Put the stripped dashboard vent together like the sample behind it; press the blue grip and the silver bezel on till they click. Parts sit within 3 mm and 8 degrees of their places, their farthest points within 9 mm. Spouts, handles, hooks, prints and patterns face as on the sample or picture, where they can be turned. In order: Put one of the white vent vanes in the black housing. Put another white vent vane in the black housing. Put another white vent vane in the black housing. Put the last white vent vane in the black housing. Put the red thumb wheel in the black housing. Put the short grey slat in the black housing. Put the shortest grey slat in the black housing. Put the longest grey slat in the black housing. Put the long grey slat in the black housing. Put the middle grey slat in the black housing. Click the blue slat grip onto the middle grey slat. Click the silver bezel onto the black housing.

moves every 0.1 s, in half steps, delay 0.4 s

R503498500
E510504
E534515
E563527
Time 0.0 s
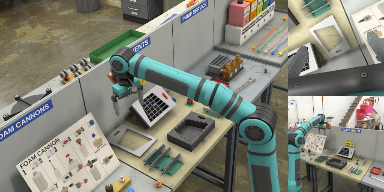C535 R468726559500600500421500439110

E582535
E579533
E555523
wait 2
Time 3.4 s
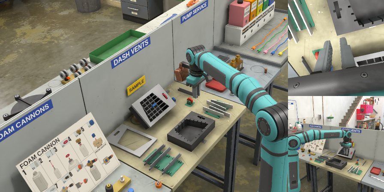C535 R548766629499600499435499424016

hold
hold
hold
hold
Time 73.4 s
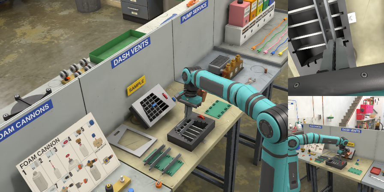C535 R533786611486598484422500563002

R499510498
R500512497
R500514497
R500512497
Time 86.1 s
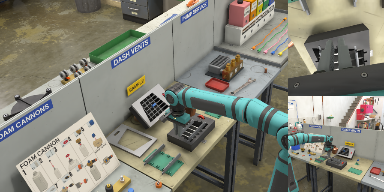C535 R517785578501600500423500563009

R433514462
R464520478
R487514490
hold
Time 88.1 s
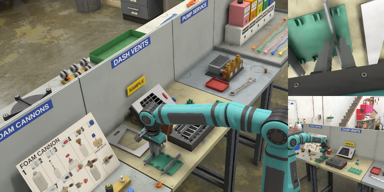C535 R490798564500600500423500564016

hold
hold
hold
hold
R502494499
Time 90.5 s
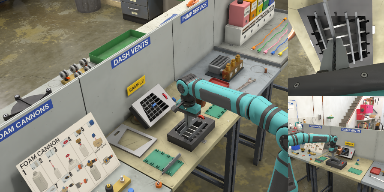C535 R535781592499600500422500563002

hold
hold
hold
R500498497
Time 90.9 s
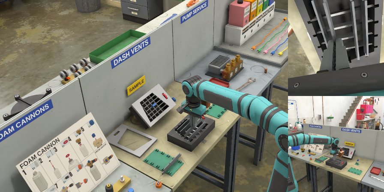C535 R539786595500600500422500563002

hold
hold
R499498498
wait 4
R500500497
R499504496
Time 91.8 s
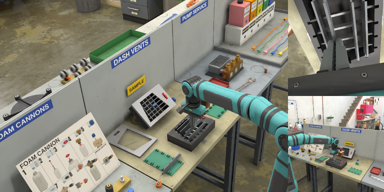C535 R539786595500600500422500563002

R500508497
R500510497
R500512500
R502512499
R502512499
R502512499
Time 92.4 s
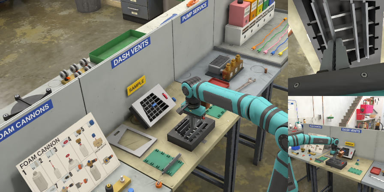C535 R539787595500600500422500563002

R500512497
R500508497
hold
R502498499
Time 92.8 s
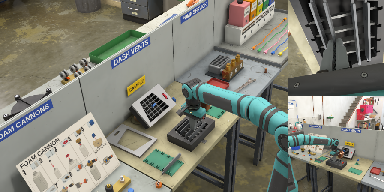C535 R539790595500600500422500563002

hold
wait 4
R500498500500500500510
R500498500500500500507
hold
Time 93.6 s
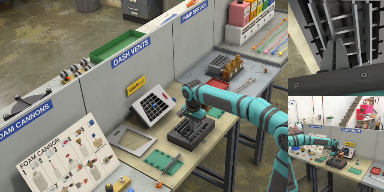C535 R539791595500600500422500563002

hold
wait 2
R500494497
R499478496
R496462488
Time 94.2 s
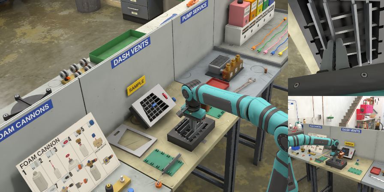C535 R539791595500600500422500563009

R480460462
R460472432
R446484410
R441492401
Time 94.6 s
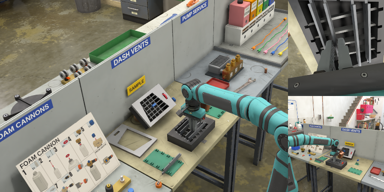C535 R538789595500600500422500563009

R438498398
R438500398
R438498398
R438498398
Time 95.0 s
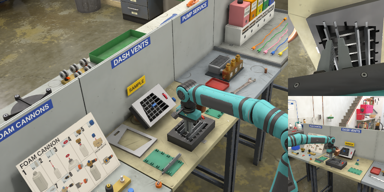C535 R531785583500600500422500563009

R440500400
R443502404
R458510429
R474518454
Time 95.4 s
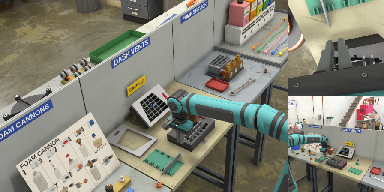C535 R520785565500600501422500563009

R489518480
hold
R500500497
hold
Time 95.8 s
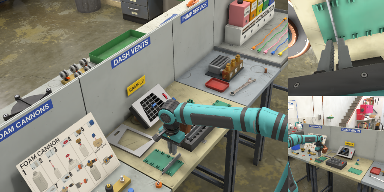C535 R510786549500600501422500563009

hold
R502514499500500500507
R502528499
R500538500
R499538498
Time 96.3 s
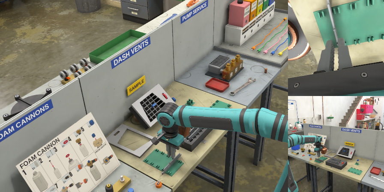C535 R509788548500600500422500563009

R502534499
R502528499
hold
R502504499
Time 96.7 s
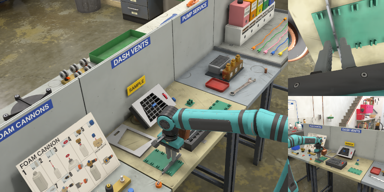C535 R509793548500600500422500563016

hold
R502498499
hold
R502498499500500500484
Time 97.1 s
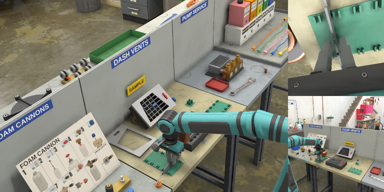C535 R509798548500600500422500563016

R502498499
hold
hold
hold
hold
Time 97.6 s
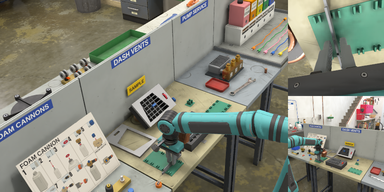C535 R509798548500600500422500563012

R502494499
R503474500
R504450505
R514424524
R526414548
R543432579
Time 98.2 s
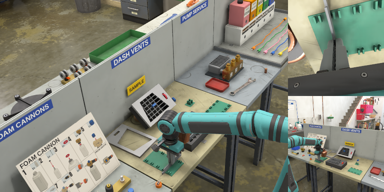C535 R509797548500600500422500563002

R553460598
R559484612
R563490616
R564494618
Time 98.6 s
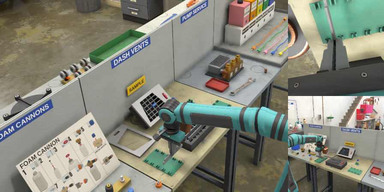C535 R512784553500600500422500563002

R564494618
R561500615
R556506609
R543522579
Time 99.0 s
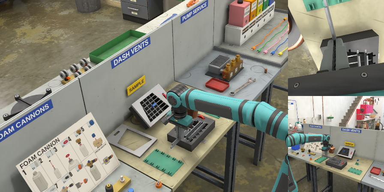C535 R522781573500600499422500563002

R526536546
R511530517
R504516505
hold
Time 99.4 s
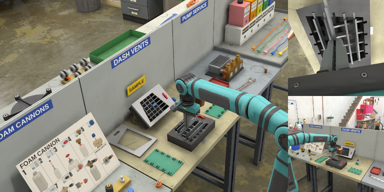C535 R533781594500600499422500563002

hold
hold
hold
R500500497
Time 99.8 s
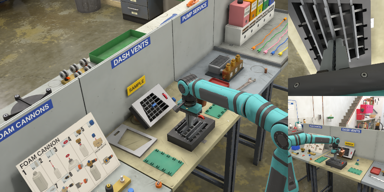C535 R535786598500600500422500563002

R500502497
R500506497
R502510499
R502512499
R502512499
R502510499
R502512499
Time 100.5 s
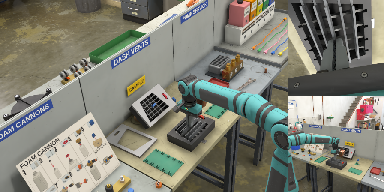C535 R535787598500600500422500563002

R502512499
R500510497
R500506497
hold
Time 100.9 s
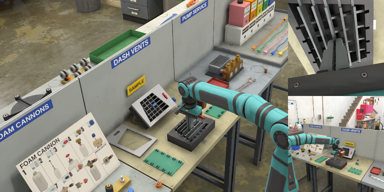C535 R535789598500600500422500563002

R502498499
hold
hold
hold
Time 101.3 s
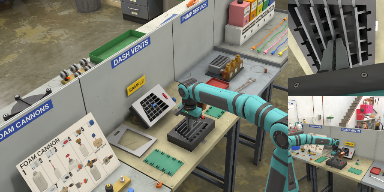C535 R535791598500600500422500563002

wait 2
R500498497500500500510
R500498500501500502507
hold
R501484502
R500464503500498500500
R496456524501488502500
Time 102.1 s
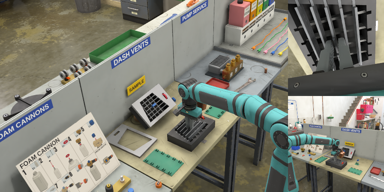C535 R535791598500600500422500563012

R491464553501474504500
R487480578501464504500
R484490589502458506500
R485494591503458505500
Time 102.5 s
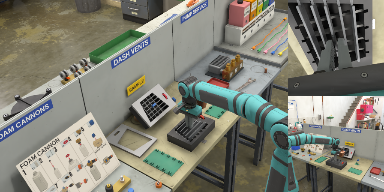C535 R535786599499600501421499561009

R486494589504458507500
R485494590503458507500
R486494590505458507500
R484496590506458507500
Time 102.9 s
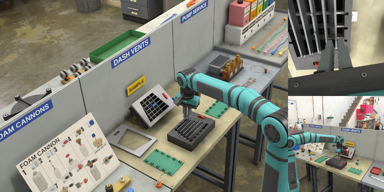C535 R532784612496600501410496543009

R484496589506458507500
R485494589507458507500
R485494589507458508500
R485494590508458508500
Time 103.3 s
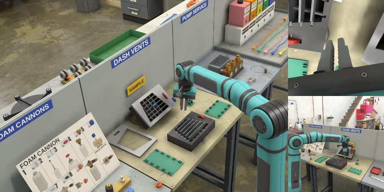C535 R529783629492600501402492518009

R485496589508458506500
R486494591507458505500
R484494589509458506500
R484502587509460507500
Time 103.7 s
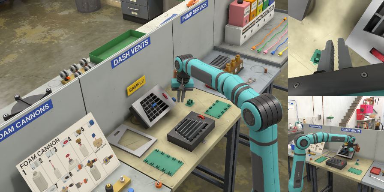C535 R526783646487599502401487490009

R486518582508462507500
R488534562507472505500
R492544534
R496534507
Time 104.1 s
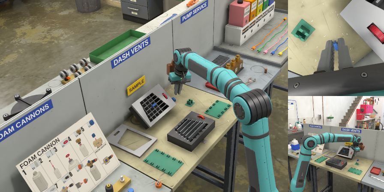C535 R523782662483599502408485464009

hold
hold
R499498497
hold
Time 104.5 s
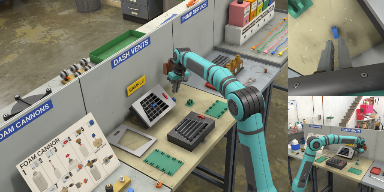C535 R521789673480598502415484449009

R499498497500500500517
R497506498
R496520500500498500500
R493534500
R493538500
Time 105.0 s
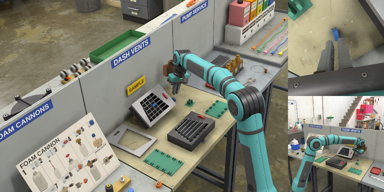C535 R521790673480598503415484450009

R492534498
R493528496
R495520497
hold
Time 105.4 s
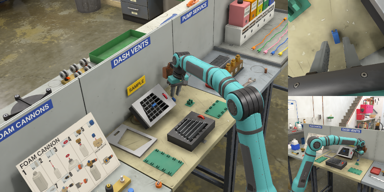C535 R520796673480598502416484449026

hold
hold
hold
R501498498500500500474
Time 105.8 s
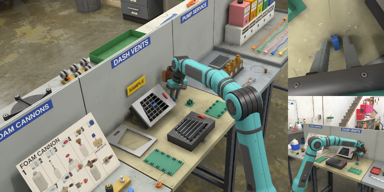C535 R519800673480598502416484449026

hold
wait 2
R499498497
hold
hold
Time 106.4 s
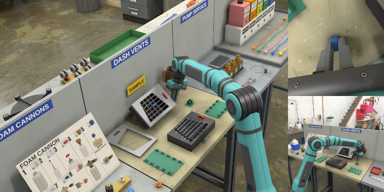C535 R519800673480598502416484449010

R499482497
R499456497
R502422489500504500500
R505398477499510497500
R509404454499520495500
R513434429497530494500
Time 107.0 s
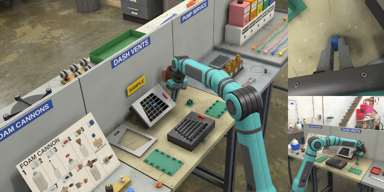C535 R519798673480598502416484449010

R517468412497540494500
R520488404495544491500
R520494403497544490500
R519498401497544491500
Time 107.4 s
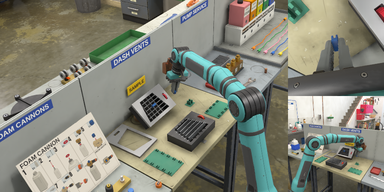C535 R520783668482598503411485456010

R520498402498544491500
R521498402499544494500
R521498403498544494500
R521498404500544492500
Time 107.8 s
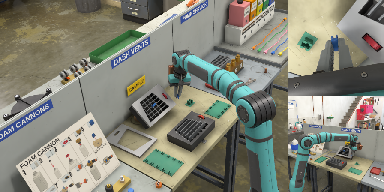C535 R524781651488599505402489482010

R520498403499544492500
R519498405501544492500
R521496404501544494500
R521496405502544493500
